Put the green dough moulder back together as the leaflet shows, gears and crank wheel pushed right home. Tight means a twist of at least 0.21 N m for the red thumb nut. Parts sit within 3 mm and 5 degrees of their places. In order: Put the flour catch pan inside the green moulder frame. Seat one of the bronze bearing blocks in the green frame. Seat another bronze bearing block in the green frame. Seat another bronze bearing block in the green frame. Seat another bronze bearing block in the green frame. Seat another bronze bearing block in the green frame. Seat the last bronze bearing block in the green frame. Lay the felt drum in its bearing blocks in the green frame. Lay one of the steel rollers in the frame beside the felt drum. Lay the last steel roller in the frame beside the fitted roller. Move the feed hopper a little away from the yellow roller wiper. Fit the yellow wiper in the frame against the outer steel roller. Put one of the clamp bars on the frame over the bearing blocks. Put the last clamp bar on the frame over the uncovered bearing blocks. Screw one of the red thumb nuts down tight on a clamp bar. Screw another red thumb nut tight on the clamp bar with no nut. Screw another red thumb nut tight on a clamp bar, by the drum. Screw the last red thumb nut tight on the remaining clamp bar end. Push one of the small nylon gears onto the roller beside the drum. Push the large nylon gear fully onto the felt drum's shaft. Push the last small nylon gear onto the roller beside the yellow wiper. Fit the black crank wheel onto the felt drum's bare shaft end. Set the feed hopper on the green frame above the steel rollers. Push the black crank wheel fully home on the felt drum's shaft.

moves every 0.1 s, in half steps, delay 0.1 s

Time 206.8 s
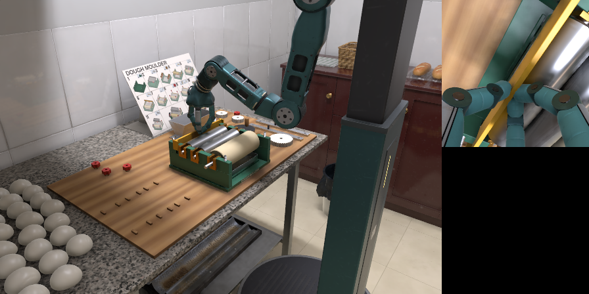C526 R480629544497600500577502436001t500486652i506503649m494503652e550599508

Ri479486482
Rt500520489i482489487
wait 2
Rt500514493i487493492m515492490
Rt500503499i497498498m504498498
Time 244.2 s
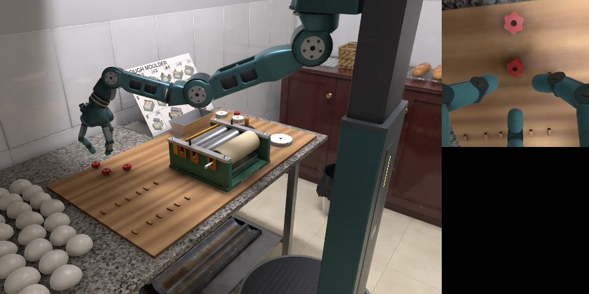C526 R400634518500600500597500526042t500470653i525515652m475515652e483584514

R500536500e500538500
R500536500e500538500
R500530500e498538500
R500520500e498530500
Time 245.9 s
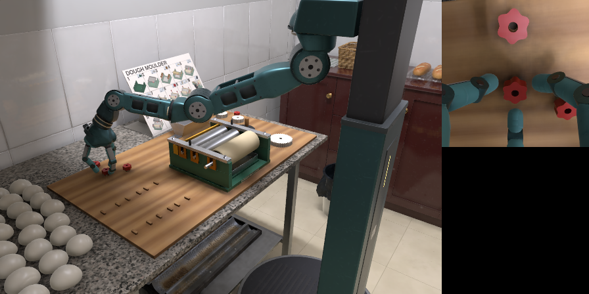C526 R400653518501600499597499526042t500470653i526515652m475515652e482596514

hold
hold
R500500500
hold
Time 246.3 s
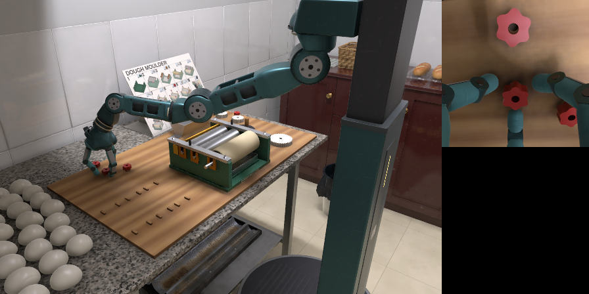C526 R400654518500600499597500526042t500470653i526515652m475515652e483596514

Rt500503500i498499500m502499500
Rt500506500i496498500m504498500
hold
Rt500506500i496498500m504498500
Rt500505500i496498500m504498500
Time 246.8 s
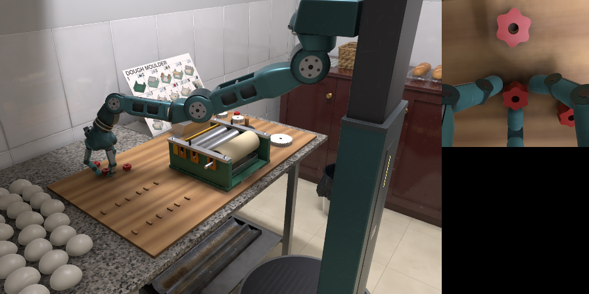C526 R400654518500600499597500526034t500476653i522513652m478513652e483596514

Rt500505500i496498500m504498500
Rt500506500i496498500m504498500
Rt500503499i497498499m503498499
Rt500507496i491495495m509495495
Rt500512494i485491492m515491492
R500498500t500513493i484491491m516491491
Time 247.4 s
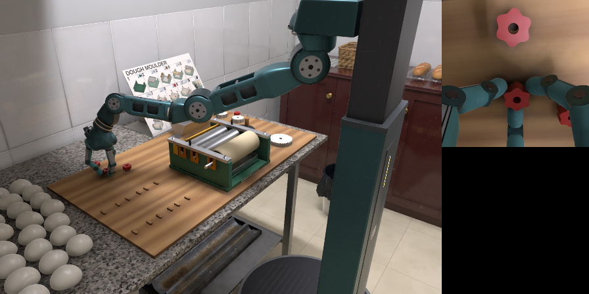C526 R400654518500600499597500526024t500481652i519511652m481511652e483596514

R500492500t500512494
R500484500
R500476500
R500472500i484491492
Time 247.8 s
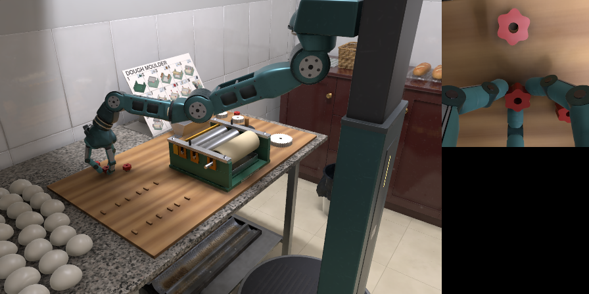C526 R400652518500600500597500526024t500482652i519511652m482511652e483596514

R500472500
R500478500
R500488500
hold
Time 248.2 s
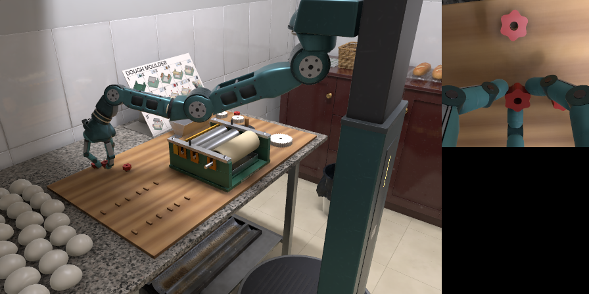C526 R400647518500600500597500526024t500482652i519511652m482511652e482595514

hold
R500498500
R500494500
R500488500e502492500
R500482500e502482500
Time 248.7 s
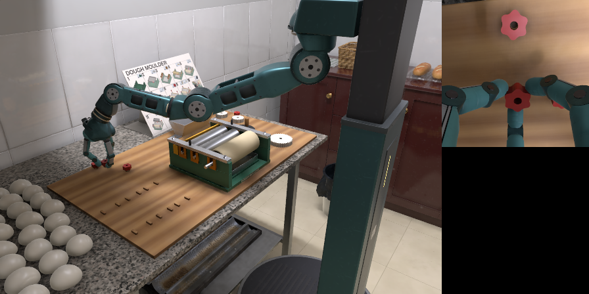C526 R400646518500600499597500526024t500482652i519511652m482511652e482595514

R502472500e502472500
R502466500t500510495i484492492m516492492e502464500
R500458500i484492492m516492492e500458500
R500452500i484492492m516492492e500458500
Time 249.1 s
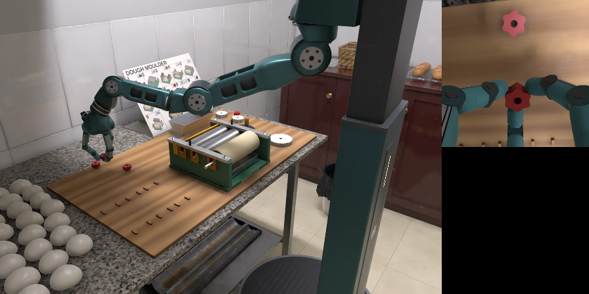C526 R400638518500600500597500526024t500482652i519511652m482511652e482587514

R500450500i484492492m516492492e500458500
R500452500i483492492m516492492e500458500
R500456500i483492492m516492492e500460500
R500462500i483492492m516493492e500462500
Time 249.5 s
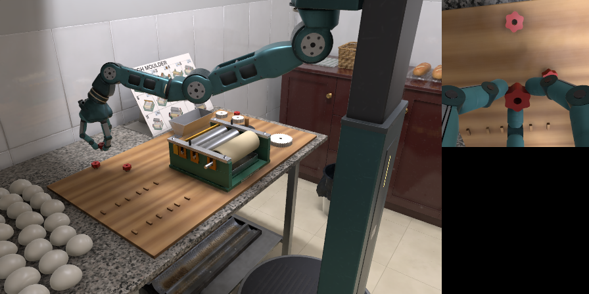C526 R400629518500600499597500526024t500482652i519511652m482511652e482580514

R500464500i483492492m516493492e500464500
R500464500i483492492m516493492e500464500
R500464500i483492492m516493492e502464500
R500464500i483492492m516493492e502462500
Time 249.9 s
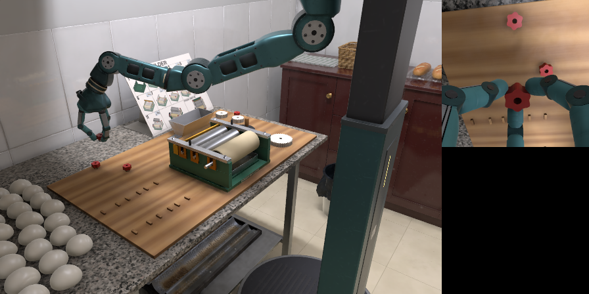C526 R400621518500600499597500526024t500482652i519511652m482511652e482572514

R500462500i483492492m516493492e502462500
R502464500i483492492m517493492e502464500
R500460500i483492492m517493492e502462500
R500464500i483492492m517493492e500462500
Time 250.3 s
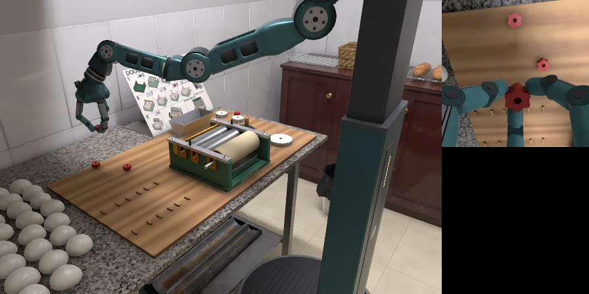C526 R400613518500600499597500526024t500482652i519511652m482511652e482565514

R500464500i483492492m517493492e500462500
R500462500i483492492m517493492e502462500
R500460500i483493492m517493492e500462500
R500464502t500510496i483493492m517493492e502464500
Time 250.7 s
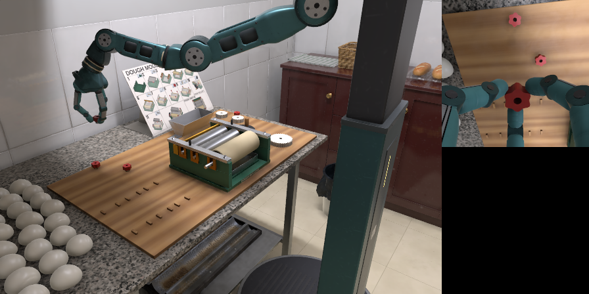C526 R400605518500600499597500526024t500482652i519511652m482511652e482556514

R500464502i483493492m517493492e502464500
R500462500i483493492m517493492e502464500
R500464500i483493491m517493492e502464500
R500462500i483493491m517493492e500462500
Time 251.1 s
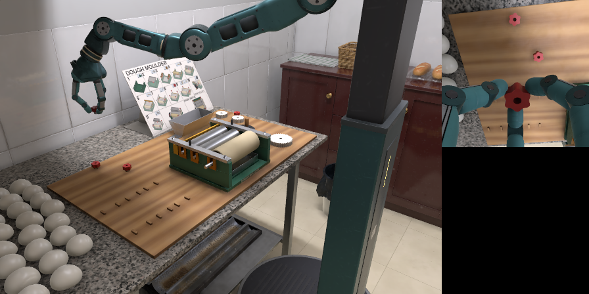C526 R400596518500600500597500526024t500482652i519511652m482511652e482547514

R500462500i483493491m517493492e502462500
R500462500i483493492m517493492e502464500
R502466500i483493492m517493492e502466500
R502464500i483493492m517493492e502464500
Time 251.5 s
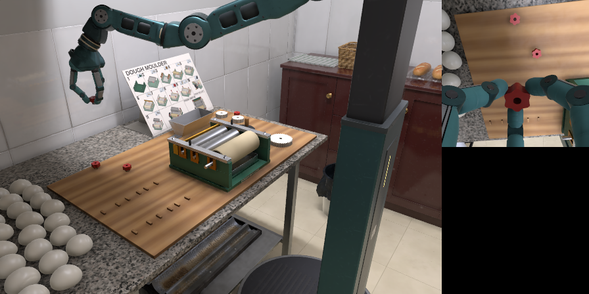C526 R400588518500600499597500526024t500482652i518511652m482511652e482539514

R500460500i483493492m517493492e500460500
R500460500i483493492m517494492e500460500
R500462500i483493492m517494492e500460500
R500462500i483493492m517494492e500460500
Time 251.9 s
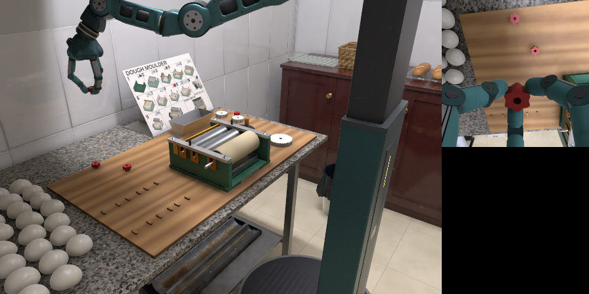C526 R400581518500600499597500526024t500482652i518511652m482511652e482532514

R500460500i483493492m517494492e500460500
R500460500i483493492m517494492e500460500
R500466500i483493492m517494492e502462500
R500472500i483493492m517494492e502464500
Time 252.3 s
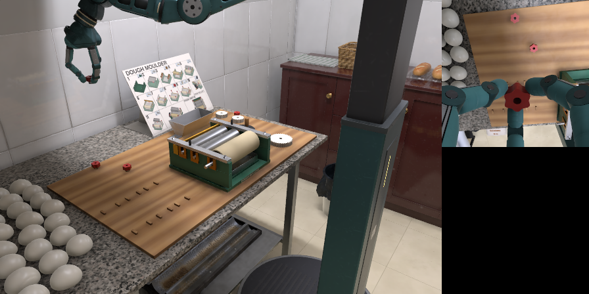C526 R400572518500600500597500526024t500482652i518511652m482511652e482522514

R500482500i483493492m517494492e502476500
R500490500i483493492m517494492e502488500
Ri483493492m517494492
Ri483493492m517494492
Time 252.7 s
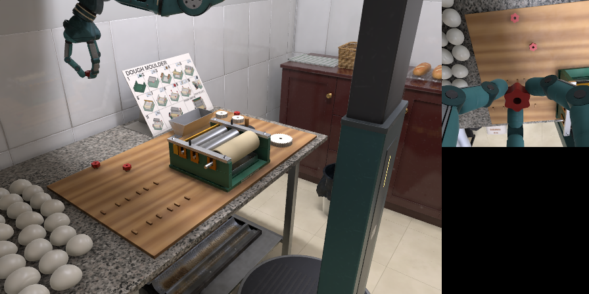C526 R400570518500600500597500526024t500482652i518511652m482511652e482518514

Ri483493492m517494492
Ri483494492m517494492
Ri483494492m517494492
R507504507500498500500i483494492m517494492
R521514516500492500500i483494492m517494492
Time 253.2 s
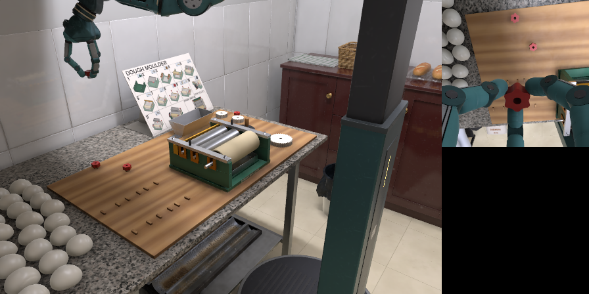C526 R400570518500600500597500526024t500482652i518511652m482511652e482518514

R538528529500488500500i483494492m517494492
R555538543500484500500i483494492m517494492
R567544550500482498500i483494492m518494492
R571548554500480498500i483494492m518494492
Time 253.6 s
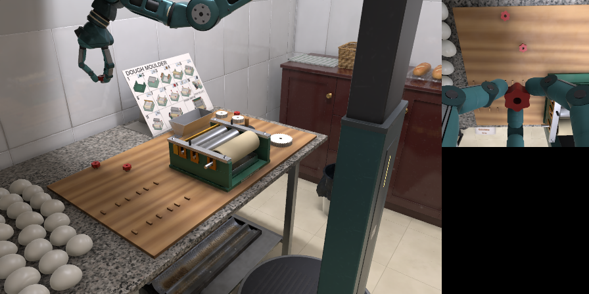C526 R409576525500600500594500535024t500482652i518511652m482511652e488529517

R573548553500480498500i482494492m518494492
R573548551500482498500i482494492m518494492
R573546551500484498500i482494492m518494492
R576546549498484498500i482494492m518494492
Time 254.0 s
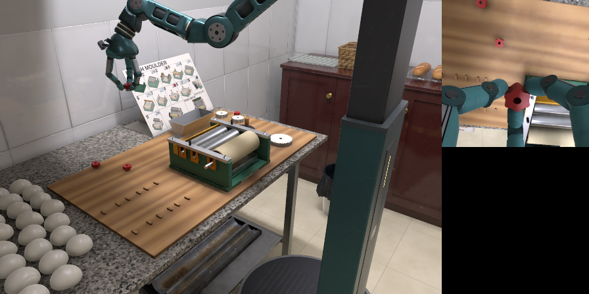C526 R427588537501600500587499549024t500482652i519511652m482511652e502544524

R578546548498484500500i482494492m518494492
R578544548500484500500i482494492m518494492
R580542548500484500500i482494492m518494492
R580542546500484498500i482494492m518494492
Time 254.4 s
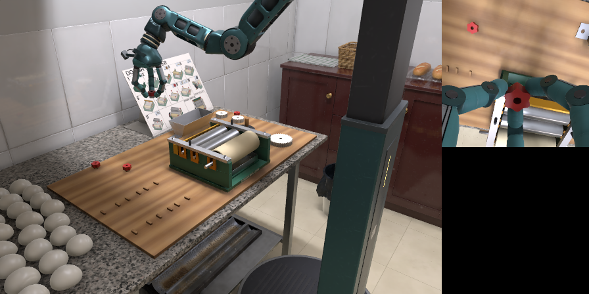C526 R444597548500600499581500559024t500482652i519511652m482511652e515553528

R582544544500486498500i482494492m518494492
R582542544500486500500i482494492m518494492
R583542541500486500500i482494491m518494491
R585540541502488500500i482494491m518494491
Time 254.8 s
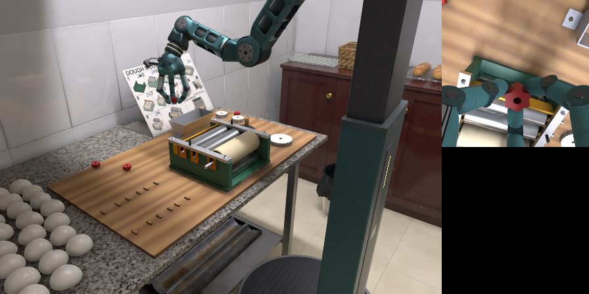C526 R461606557500600499574501568024t500482652i519511652m482511652e526559529

R587540539502488498500i482494492m518494492
R587540539500488498500i482494492m518494492
R584538537500488500500i482494492m518494492
R580536536500490500500i482494492m518494492
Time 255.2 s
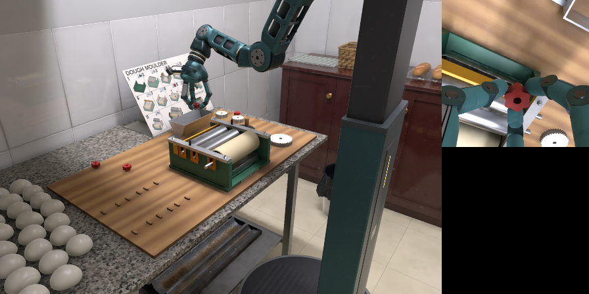C526 R478614564500600500568500573024t500482652i519511652m482511652e534562530

R571530529502492500500i482494491m518494491
R557524522502494500500i482494491m518494491
R537516513500496500500i482494492m518494492
R515506505500498498500i482494492m518494492
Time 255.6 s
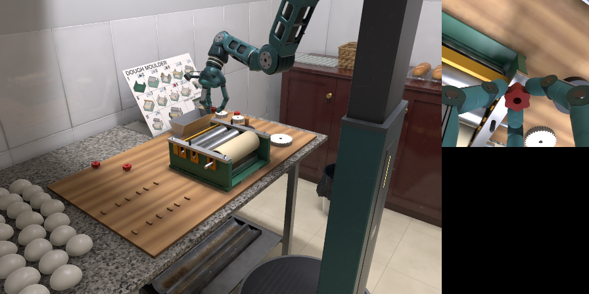C526 R492620570499600500564501577024t500482652i519511652m482511652e542564529

Ri482494492m518494492
Ri482494491m518494491
R500500500i482494491m518494491
Ri482494491m518494491
R500502500i482494492m518494492
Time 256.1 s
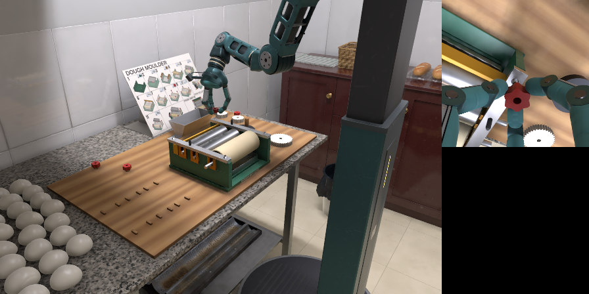C526 R493620570500600500563500577024t500482652i518511652m482511651e542564530

R500506498i482494492m518494492
R498506498t500510496i482494492m518494492
R497508496i482494491m518494491
R498508498i482494491m518494491
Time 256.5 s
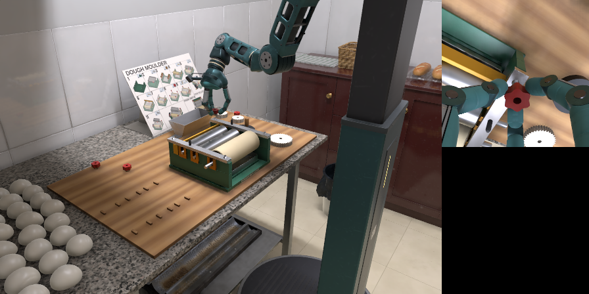C526 R492621570500600500564500577024t500482652i519511652m482511652e542564529

R500510498i482494491m518494491
R500508500i482494491m518494491
R500508500i482494492m518495492
R500508500i482494492m518495492
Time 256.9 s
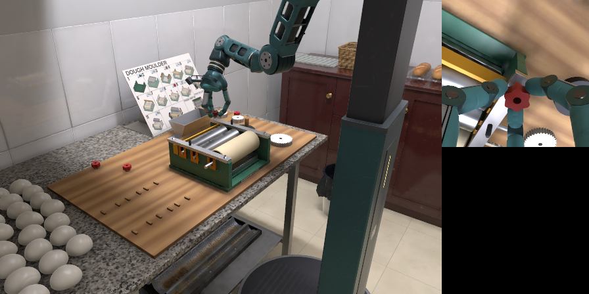C526 R492623570500600500563500577024t500481652i518511652m482511651e542564529

R500508500i482494492m518495492
R500500500i482494492m518495492
Ri482494491m518494491
Ri481494491m518495491
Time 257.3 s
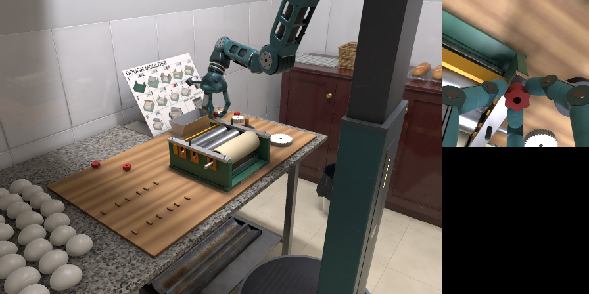C526 R492624569500600500563500577024t500481652i519511652m482511652e542564529

Ri481494491m518495491
Ri482494491m518495491
Ri482494491m518495491
Ri482494491m518495491
R498498500500524500500i482494491m518495491
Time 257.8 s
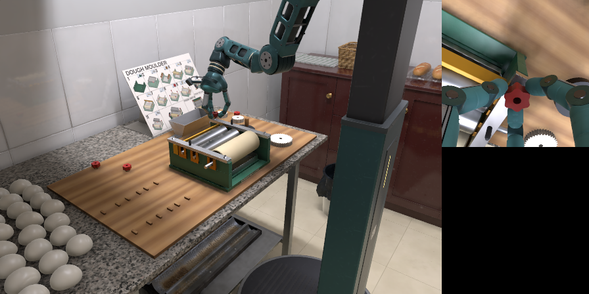C526 R492624569500600500563500577024t500481652i518511652m482511651e542564529

R498500502500562500500i482494492m518495492
R500500502500586500500i482494492m518495492
R502500502500592500500i482494491m518495492
R500500502500594500500i482494491m518495492
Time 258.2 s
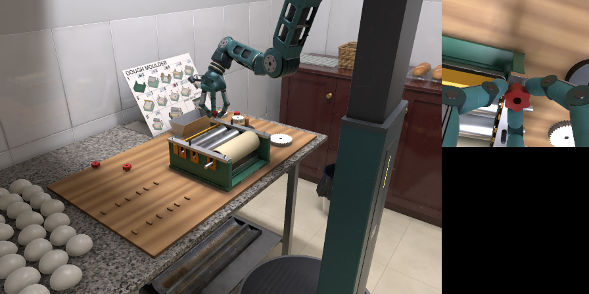C526 R492624570500600500591500541024t500482652i519511652m482511651e547567522

R500500502500594500500i482494491m518495492
R500496500502570502500i482494492m518495492
R500494498502534502500i482494492m518495492
R500494498i482494492m518495492
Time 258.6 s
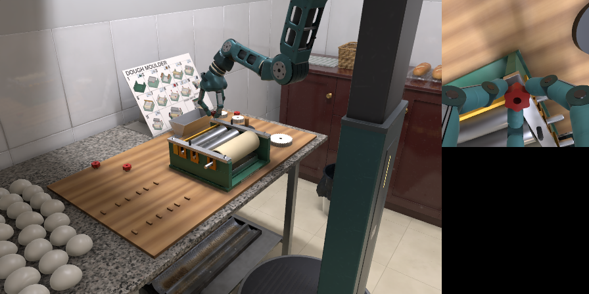C526 R492623570500600500599500485024t500482652i519511652m482511651e550569516

Ri481494491m518495492
Ri481494491m518495492
Ri481494491m518495492
Ri481494491m518495492
Ri481494491m518495492
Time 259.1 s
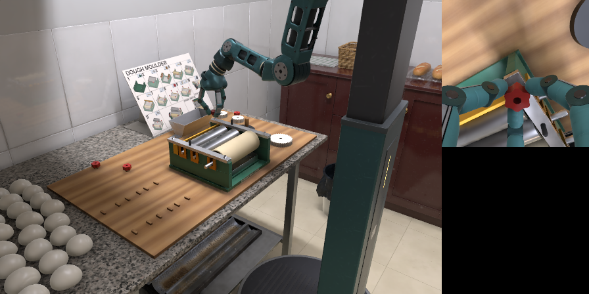C526 R492623570500600500599500484024t500482652i519511652m482511651e551569515

Ri481494491m518495492
R500500500500490500500i481494491m518495492
R500500500500476500500i481494491m518495492
R500500500500458500500i481494491m518495492
R502500500500442500500i481494491m518495492
